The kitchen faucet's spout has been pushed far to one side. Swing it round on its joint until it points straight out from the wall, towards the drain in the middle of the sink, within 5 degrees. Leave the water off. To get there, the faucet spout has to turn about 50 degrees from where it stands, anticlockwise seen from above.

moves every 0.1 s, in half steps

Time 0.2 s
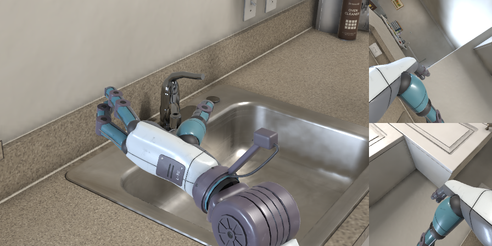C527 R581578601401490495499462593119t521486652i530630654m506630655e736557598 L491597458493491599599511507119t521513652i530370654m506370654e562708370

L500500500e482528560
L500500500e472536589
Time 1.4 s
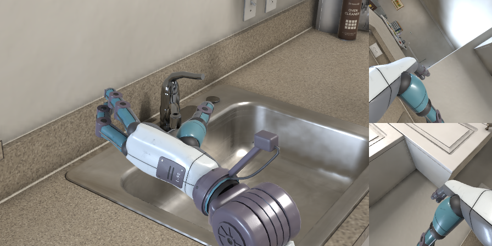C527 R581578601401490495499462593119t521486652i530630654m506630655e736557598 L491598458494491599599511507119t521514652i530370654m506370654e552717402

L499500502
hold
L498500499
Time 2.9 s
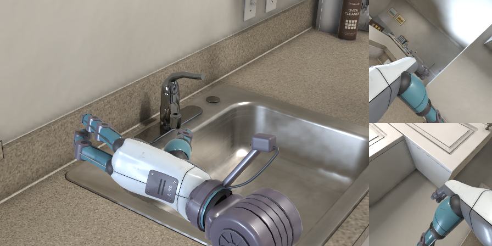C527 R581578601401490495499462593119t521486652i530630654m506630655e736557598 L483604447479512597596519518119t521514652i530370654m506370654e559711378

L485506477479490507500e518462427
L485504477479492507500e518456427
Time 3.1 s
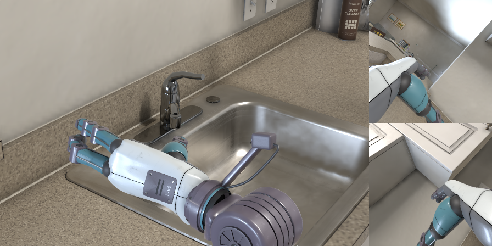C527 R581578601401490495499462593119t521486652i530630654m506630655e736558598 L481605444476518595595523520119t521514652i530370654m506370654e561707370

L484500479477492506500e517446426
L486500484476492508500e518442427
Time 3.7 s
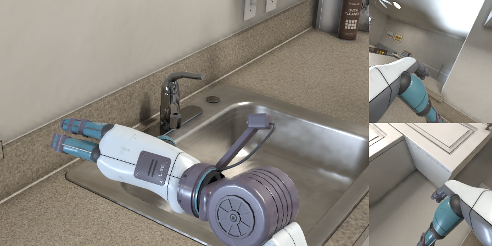C527 R581578601401490495499462593119t521486652i530630654m506630655e736558598 L476605441466541585591538518119t521514652i530370654m506370654e566687348

L485492513471498510500e507412450
L485490522470498512500e505408453
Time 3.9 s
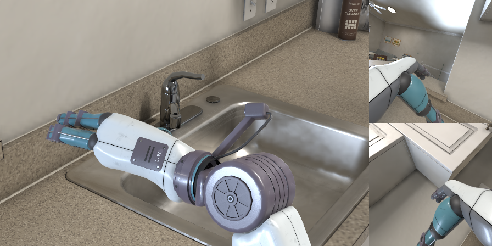C527 R581578601401490495499462593119t521486652i530630654m506630655e736557598 L474604442465549580589543513119t521514652i530370654m506370654e566678343

L485492530470500512500e502404461
L486494538468502511500e494402472
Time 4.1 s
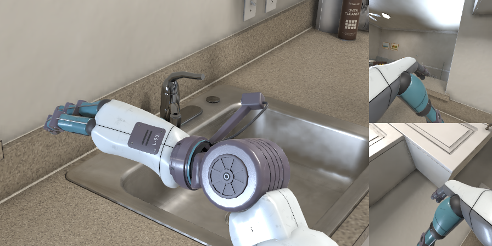C527 R581578601401490495499462593119t521486652i530630654m506630655e736557598 L473604445462556574587548508119t521514652i530370654m506370654e567668339

L487494545468504511500e488400483
L489498555470506512500e487398491
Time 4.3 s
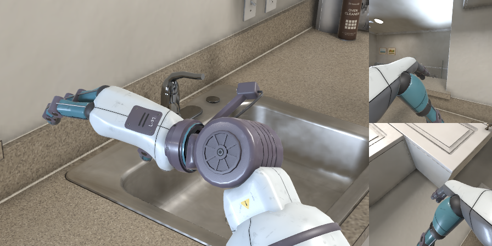C527 R581578601401490495499462593119t521486652i530630654m506630655e736558598 L471604450461563567585552501119t521514652i530370654m506370654e565657337

L491500564470508512500e483400498
L491506569470510512500e479404507
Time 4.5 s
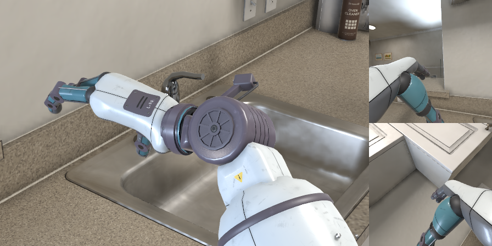C527 R581578601401490495499462593119t521486652i530630654m506630655e736557598 L470604456461569561583555492119t521514652i530370654m506370654e564647336

L491510576470512512500
L495514582472514511500
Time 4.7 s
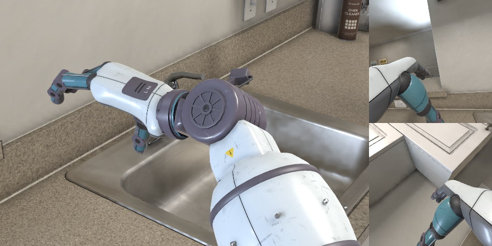C527 R581578601401490495500462593119t521486652i530630654m506630655e736557598 L469606464460573555580557482119t521514652i530370654m506370654e561637338

L498518586472514511500
L500522589475514510500e468420538
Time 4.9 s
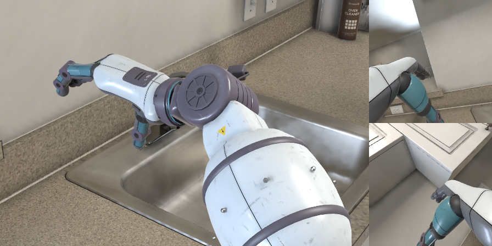C527 R581578601401490495500462593119t521486652i530630654m506630655e736557598 L469607471460576551578558474119t521514652i530370654m506370654e558627341

L503530593476516508500e464430545
L506536597476518508500e462438550
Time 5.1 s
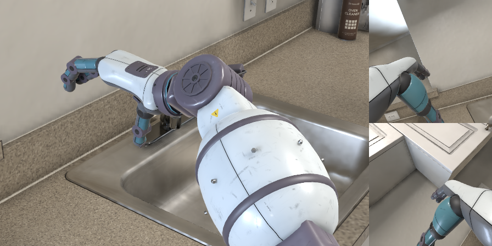C527 R581578601401490495500462593119t521486652i530630654m506630655e736557598 L469611483461580545573557462119t521514652i530370654m506370654e555619346

L509538596478518509500e462444555
L513542596479518507500e463448557
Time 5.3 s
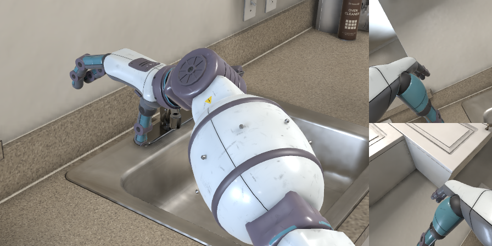C527 R581578601401490495500462593119t521486652i530630654m506630655e736557598 L470616493461583540569555453119t521514652i530370654m506370654e550613351

L517544593481518506500e464454560
L517546591482518505500e464462560
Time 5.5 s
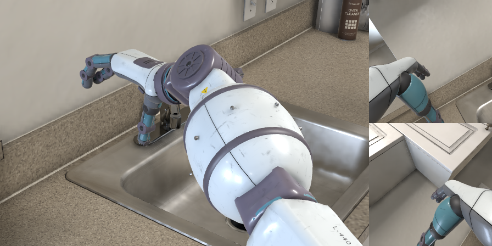C527 R581578601401490495500462593119t521486652i530630654m506630655e736557598 L472620502462585537564553445119t521514652i530370654m506370654e547608358

L519550588485518504500e465468561
L524550583485518504500e468472560
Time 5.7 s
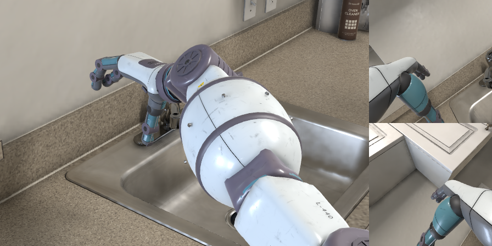C527 R581578601401490495500462593119t521486652i530630654m506630655e736557598 L474626511463587534560550438119t521514652i530370654m506370654e543604364

L525548577487518503500e471480555
L526546573487518503500e473482556
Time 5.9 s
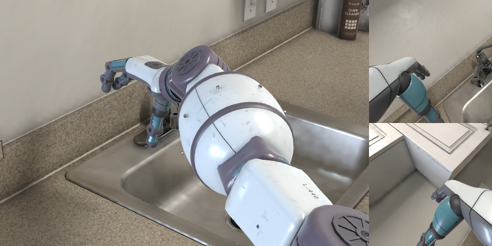C527 R581578601401490495500462593119t521486652i530630654m506630655e736557598 L476629517464588532556548433119t521514652i530370654m506370654e540602371

L525546566490516502500e474488552
L525544562490514502500e476492548
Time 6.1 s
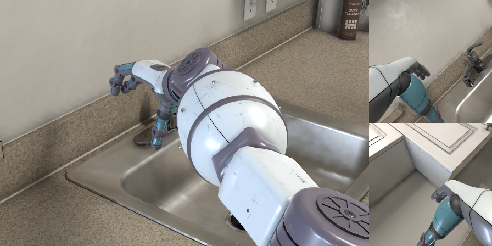C527 R581578601401490495500462593119t521486652i530630654m506630655e736557598 L480635526466589530551545427119t521514652i530370654m506370654e537600376

L524540554493514501500
L524538547493512501500
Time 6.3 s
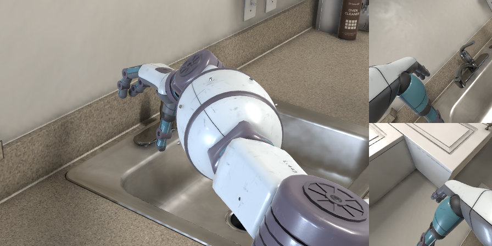C527 R581578601401490495500462593119t521486652i530630654m506630655e736557598 L482640532467590529547543423119t521514652i530370654m506370654e535599381

L521532539496510500500
L519526534496508500500e488498530
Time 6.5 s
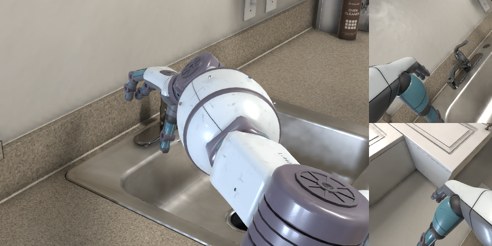C527 R581578601401490495499462593119t521486652i530630654m506630655e736557598 L484642535467590529545542421119t521514652i530370654m506370654e533598385

L515522528496506500500e488504523
L512518521497506501500
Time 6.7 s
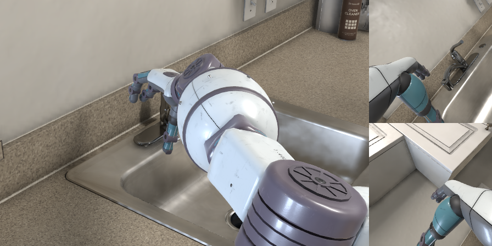C527 R581578601401490495499462593119t521486652i530630654m506630655e736557598 L486645539468591528543540419119t521514652i530370654m506370654e532598388

L507510512
hold
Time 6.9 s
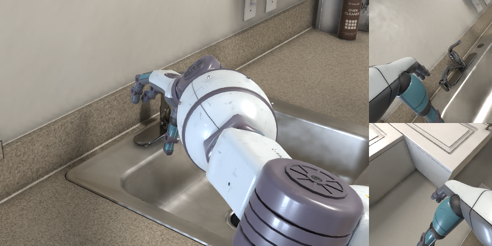C527 R581578601401490495499462593119t521486652i530630654m506630655e736558598 L486646540468591528542540418119t521514652i530370654m506370654e531599389

L502500501
hold
hold
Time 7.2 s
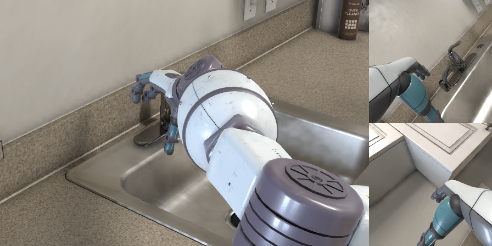C527 R581578601401490495499462593119t521486652i530630654m506630655e736558598 L487646540468590528542540419119t521514652i530370654m506370654e531599389

L504514502
L508528502
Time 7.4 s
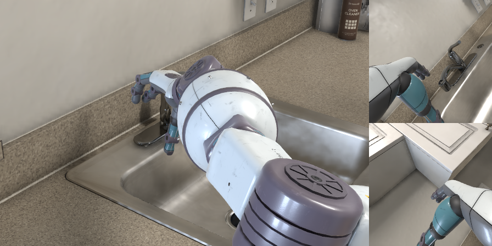C527 R581578601401490495499462593119t521486652i530630654m506630655e736558598 L487646540468590528542540419119t521514652i530370654m506370654e531599389

L517538502
L527540504
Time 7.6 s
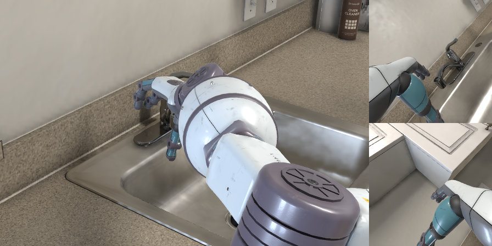C527 R581578601401490495499462593119t521486652i530630654m506630655e736558598 L488651540468590528542540419119t521514652i530370654m506370654e531600389

L538536505499502497500
L547524503
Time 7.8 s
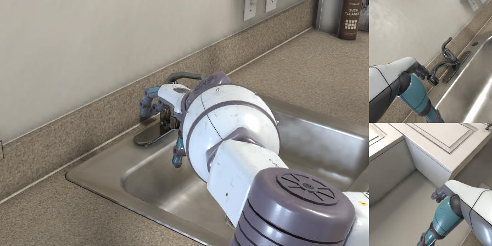C527 R581578601401490495499462593119t521486652i530630654m506630655e736558598 L492655541469591528542540418119t521514652i530370654m506370654e530602390

L553510502500504500500
L559504502499506502500
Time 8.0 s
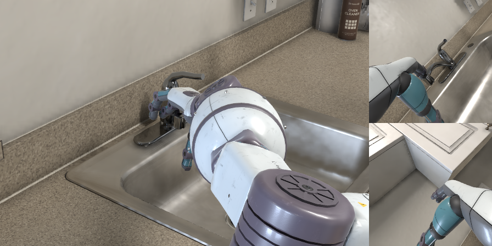C527 R581578601401490495499462593119t521486652i530630654m506630655e736558598 L497656541469591529541540418119t521514652i529369653m506370654e530602389

L564502505500508500500e499506497
L570500512500510500500
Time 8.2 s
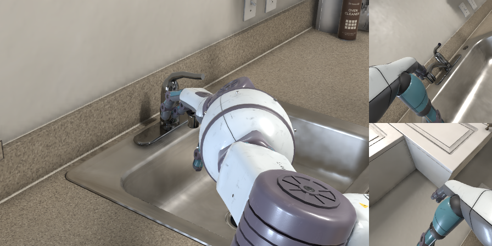C527 R581578601401490495499462593119t521486652i530630654m506630655e736558598 L502656541469591529539540417119t521514652i529369653m506370654e530602389

L569502518500512500500
L569500527500512500500
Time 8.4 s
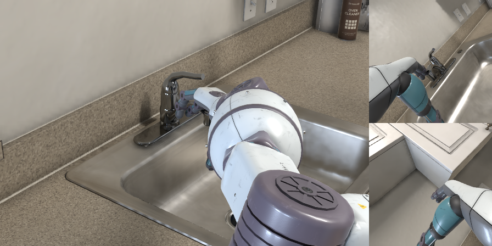C527 R581578601401490495499462593119t521486652i530630654m506630655e736557598 L509656543470591530536540416119t521514652i529369653m506370654e530602390

L566500533499512497500i501501501
L561500539499510497500
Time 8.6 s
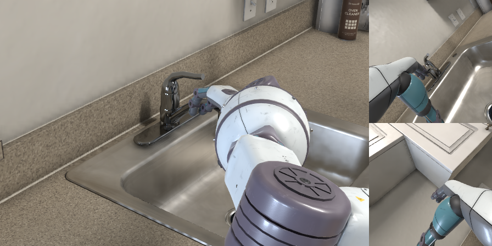C527 R581578601401490495499462593119t521486652i530630654m506630655e736557598 L518656547472591532533540414119t521514652i529370653m506370654e529601393

L550502538500510500500
L540502536500508500500e489498535
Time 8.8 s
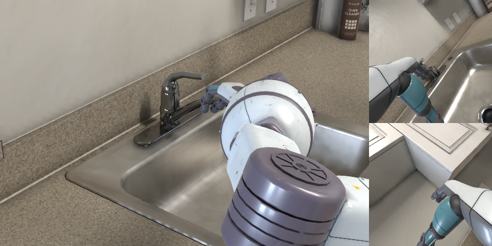C527 R581578601401490495499462593119t521486652i530630654m506630655e736557598 L524656551474591532530540413119t521514652i530372654m506370654e528599397

L527500527501506498500e492500525
L519500520501506498500
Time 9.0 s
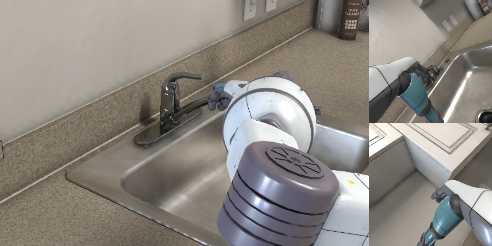C527 R581578601401490495499462593119t521486652i530630654m506630655e736557598 L526656553474591533528540413119t521514652i530372654m506370654e527599400

Li501497499
hold
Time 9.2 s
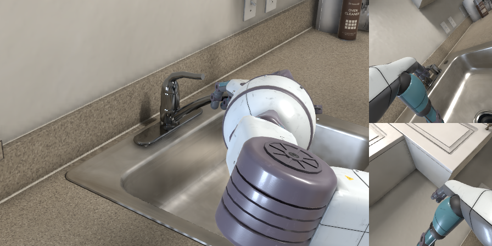C527 R581578601401490495499462593119t521486652i530630654m506630655e736557598 L528656555475591533527540412119t521514652i530373654m506370654e527599402

Li501496499
hold
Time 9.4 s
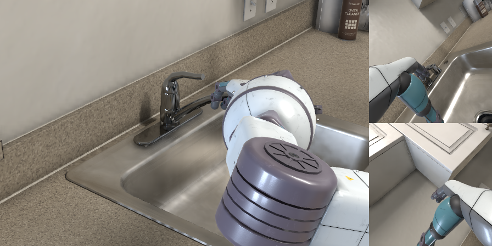C527 R581578601401490495499462593119t521486652i530630654m506630655e736557598 L528656555476591534527540412119t521514652i530372654m506370654e527599402

L501498498
L493490488i501497499
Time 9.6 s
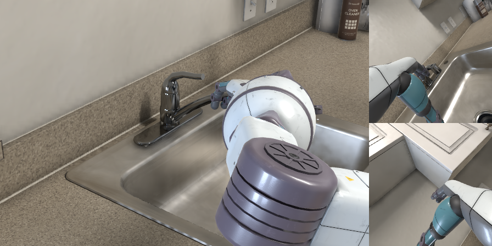C527 R581578601401490495499462593119t521486652i530630654m506630655e736557598 L528656555476591534527540412119t521514652i530370654m506370654e527599401

L486478473
L481462453i499500500
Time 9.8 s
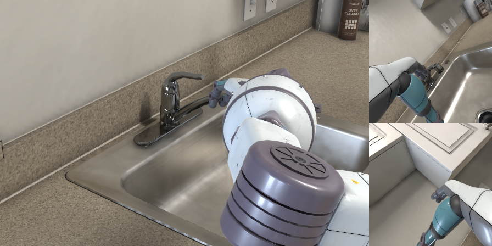C527 R581578601401490495499462593119t521486652i530630654m506630655e736557598 L526654551476591534527540412119t521514652i531368653m506370654e528598398

L484450438i499502501
L489442432
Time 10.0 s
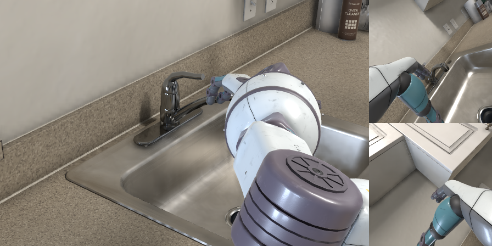C527 R581578601401490495499462593119t521486652i530630654m506630655e736557598 L524648544475591534527540412119t521514652i530370653m506370654e531597391

L497440434e533496429
L506436438e531502433
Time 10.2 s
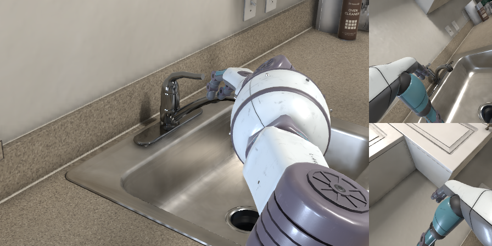C527 R581578601401490495499462593119t521486652i530630654m506630655e736557598 L525642538475591534527540412119t521514652i530370653m506370654e535597383

L510438443
L510448452
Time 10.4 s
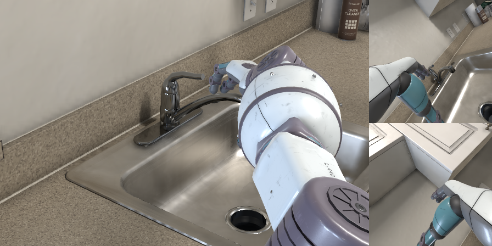C527 R581578601401490495499462593119t521486652i530630654m506630655e736558598 L526635532475591534527540413119t521514652i530370653m506370654e538597376

L511460463
L507478481
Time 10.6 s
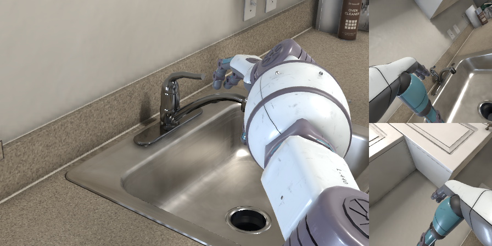C527 R581578601401490495499462593119t521486652i530630654m506630655e736557598 L527631528476591534527540412119t521514652i530370653m506370654e540597372

hold
hold
